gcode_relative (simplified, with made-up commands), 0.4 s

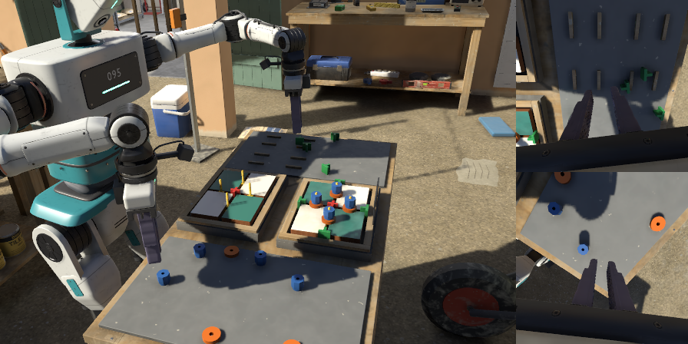R 477 -322 126, 0 0 -100, 60 -80 0, 18. L 503 349 117, 5 1 -100, -30 95 0, 32. Camera 969 -827 659, -40 78 -48, 90 44 -4

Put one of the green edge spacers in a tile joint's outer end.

T2 G91 G1 X9.0 Y49.4 Z-37.6 A-0.8 B2.8 C1.3 S31.8
